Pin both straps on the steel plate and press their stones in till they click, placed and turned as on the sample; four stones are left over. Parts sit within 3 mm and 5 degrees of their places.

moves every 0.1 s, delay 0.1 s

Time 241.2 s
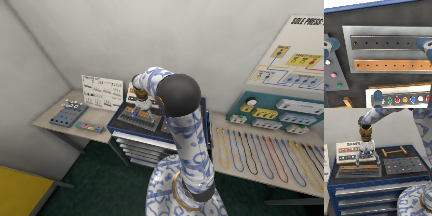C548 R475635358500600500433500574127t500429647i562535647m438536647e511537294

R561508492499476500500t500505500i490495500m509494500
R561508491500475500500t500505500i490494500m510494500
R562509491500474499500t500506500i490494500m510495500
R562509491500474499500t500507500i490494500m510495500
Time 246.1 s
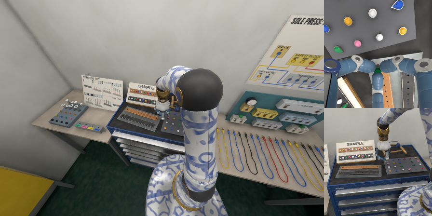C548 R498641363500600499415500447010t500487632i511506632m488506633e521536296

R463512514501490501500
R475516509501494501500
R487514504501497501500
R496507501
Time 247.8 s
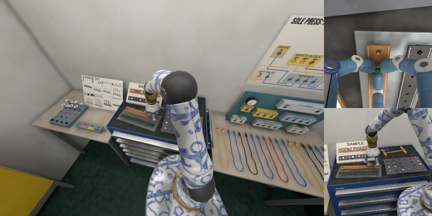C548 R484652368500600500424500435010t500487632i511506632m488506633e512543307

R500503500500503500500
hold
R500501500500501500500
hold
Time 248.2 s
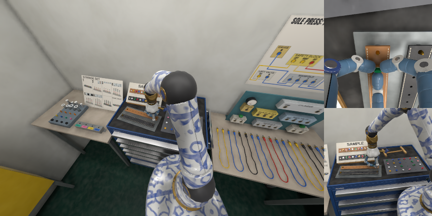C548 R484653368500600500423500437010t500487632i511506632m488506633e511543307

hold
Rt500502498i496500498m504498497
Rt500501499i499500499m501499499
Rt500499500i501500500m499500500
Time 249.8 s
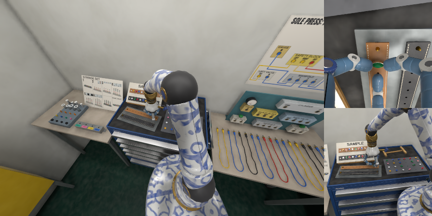C548 R483650368500600500422500437020t500482632i516509632m484509633e512543306

hold
Rt500505500i496498500m504498500
hold
Rt500505500i496498500m504498500
Rt500504500i496498500m505498500
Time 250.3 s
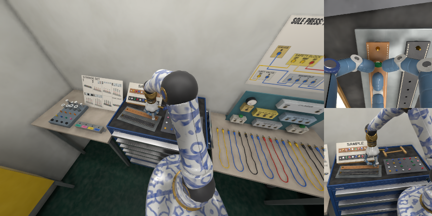C548 R483650368500600500422500437013t500486632i513507633m487507633e512543306

Rt500504500i496498500m504498500
Rt500504500i496498500m504498500
Rt500504501i496498500m504497500
Rt500504501i496497500m504497500
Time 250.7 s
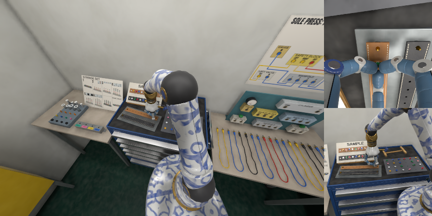C548 R483650368500600500422500437003t500491632i509505633m492505633e512543306

Rt500504500i496497500m504497500
Rt500502498i497498498m503498498
R500501499t500504497i496498496m505497496
R500504499i495497496m505497496
R500506499t500504498
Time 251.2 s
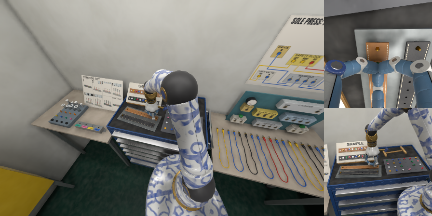C548 R483651368500600500422500437000t500493633i507504633m494504634e512543306

R500508500
R501510500t500506497i493496495m507496495
R501511500t500510494i487492490m513492490
R500511500t500514490i481489484m518489484
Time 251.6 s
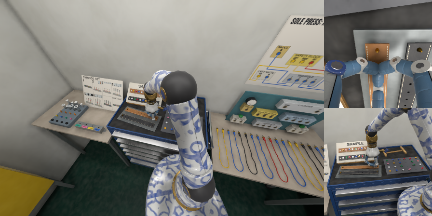C548 R483652368500600500422500437000t500494632i507504632m494504632e511543307

hold
Ri483490486
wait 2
R501504499t500510493i485491488m515490488
R501497499t500501498i495496495m505496495
R504487496500501500500t500490501i507503500m494503500
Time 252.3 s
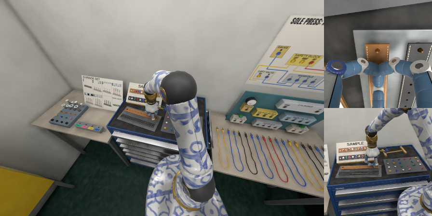C548 R483652368500600500422500437000t500495631i506504631m494504631e512543307

R509478491500503500500t500487501i511506501m489506501
R522479477500508500500t500489503
R534486465500512500500t500494502
R539495459499514500500t500498501
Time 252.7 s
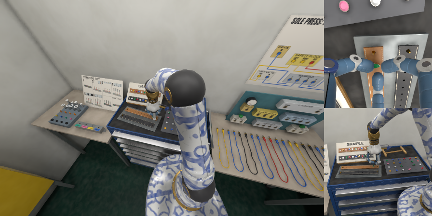C548 R488645363500600500419500441017t500483632i514508632m486508632e516538300

R537503461499513500500
R528510471499510500500t500500499
R518513481499505499500
R509510491499502499500
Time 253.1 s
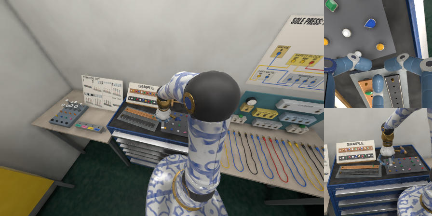C548 R503646348499600501410499457022t500481633i517510632m483510633e524533288

R503504497
hold
hold
R500508500
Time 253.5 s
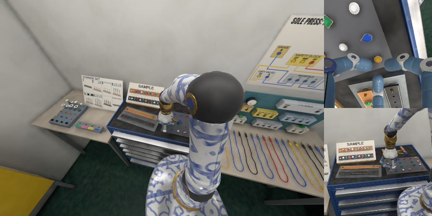C548 R505648346500600500409500458022t500481632i517510632m483510633e524532287

R500516500
R500517500
R500513500
R500507500
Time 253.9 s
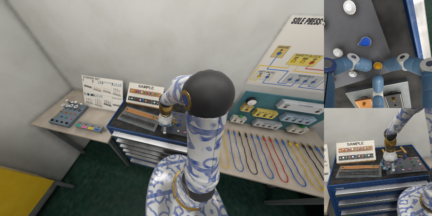C548 R505654346500600500409500458022t500481632i517510632m483510633e523534290

hold
hold
hold
Rt500505500i496498500m504498500
hold
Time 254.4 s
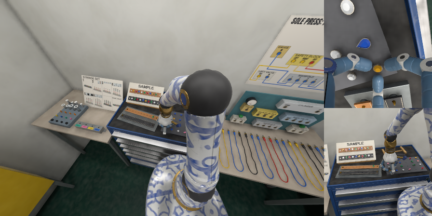C548 R505655346500600500409500458022t500481632i517510632m483510633e522534292

Ri496498500m504497500
Rt500504500i496497500m504497500
Rt500504500i496497500m504497500
Rt500504500i496497500m505498500
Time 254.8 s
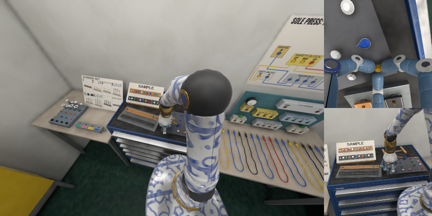C548 R505655346500600500409500458010t500487632i512507633m488506633e522534292

Rt500499500i499500499m501500499
Rt500501498i497498497m504498497
Rt500503497i495498496m505497495
Rt500503498m504498497
R500494501
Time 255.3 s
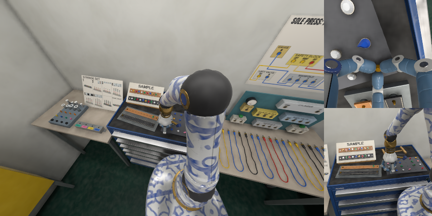C548 R505655346500600500409500458008t500488632i511506632m489506632e522534292

R498483502i496498497
R491473508
R479468518
R467474529
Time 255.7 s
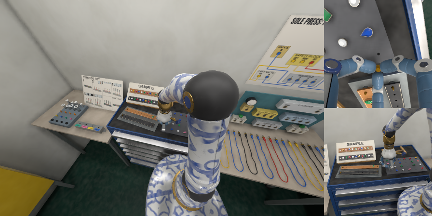C548 R501645350500600500409500458008t500488632i511506632m489506632e523533289

R459487537e477512525
R458499539
R460506536
R469511528
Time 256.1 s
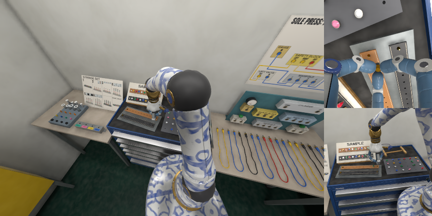C548 R486642363500600499409500458008t500488632i511506632m489506632e516537297

R479516518
R489516510
R496509504
hold
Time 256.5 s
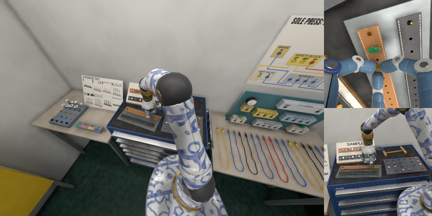C548 R478648370500600499409500458008t500488632i511506632m489506632e509544306

hold
R500503500
R500507500
R500509500
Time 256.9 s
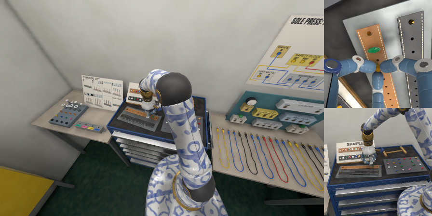C548 R478649370500600500409500458008t500488632i511506632m489506632e508544307

R500508500
R501505500
hold
hold
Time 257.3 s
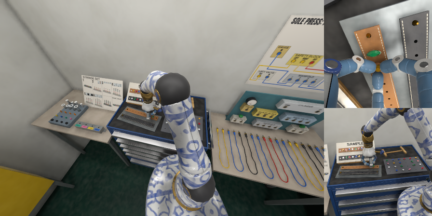C548 R478652370500600500409500458008t500488632i511506632m489506632e508545308

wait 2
R500504500
R500508500
R500510500
R500511500
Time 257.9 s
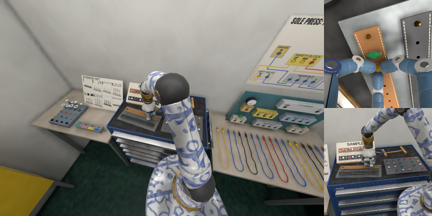C548 R478653370499600500409500458009t500488632i511506632m489506632e507546309

R500511500
hold
hold
R500504499t500501500i497499500m503499500
R500500499t500500501i499500500m501500500
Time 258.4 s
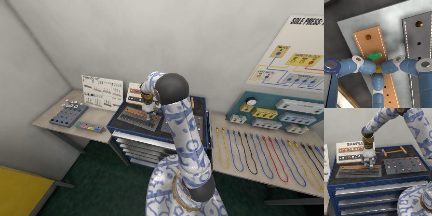C548 R478654370499600500409500458009t500488631i511507631m489506631e507546310

R500499499t500499500i501500500m499500500
R500499499t500498500i502501500m498501500
R500498500t500497500i503502500
R500496500t500496500i503502500m497502500
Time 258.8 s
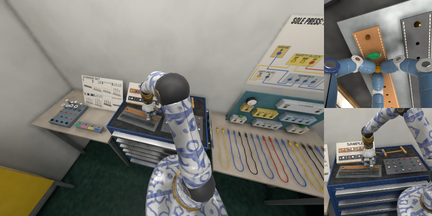C548 R478653370500600500409500458011t500486631i512507631m488507631e508546309

R504486497500501500500t500496501i503502501m497502501
R510477492500502500500t500497501m497502501
R526477481500503500500t500498501i502501501
R541483470500505500500i501501501m498501501
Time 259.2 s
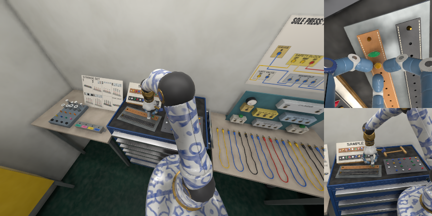C548 R481647367499600500408500460019t500482632i515509632m485509632e510543305

R550491464500507500500
R552497463499507500500
R551502464499506499500
R546505467499506499500
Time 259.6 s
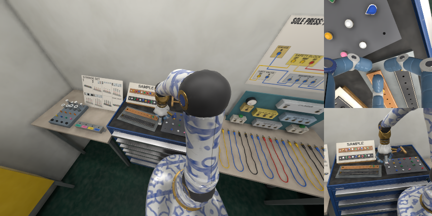C548 R502644353499600501405499469021t500482632i516510632m484509632e521534291

R536510474
R523514483499502499500
R511510492
R504504497
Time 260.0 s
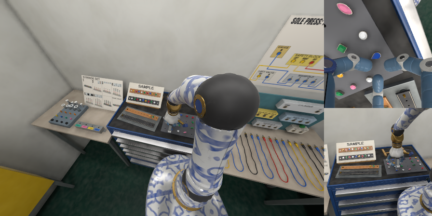C548 R515648343499600500404500474021t500482632i516510632m484509632e528531283

hold
hold
R500508501500498500500
R500515501500496500500
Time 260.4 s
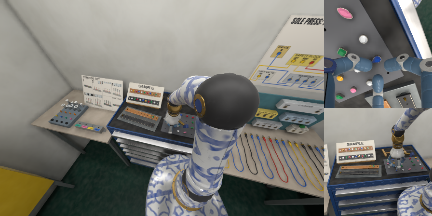C548 R516649343500600500404500473021t500482632i516510632m484509632e528531284

R500516501
R501513500
R501507500
hold
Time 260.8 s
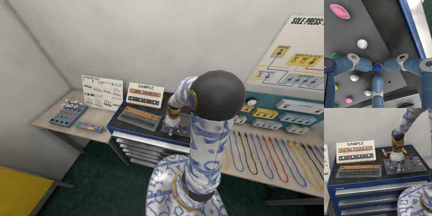C548 R516655343500600500405500470021t500482632i516510632m484509632e526533288

hold
Rt500503500i498499500m502499500
Rt500505500i496497500m504498500
hold
Rt500504500i496497500m504498500
Rt500504500i496498500m504498500
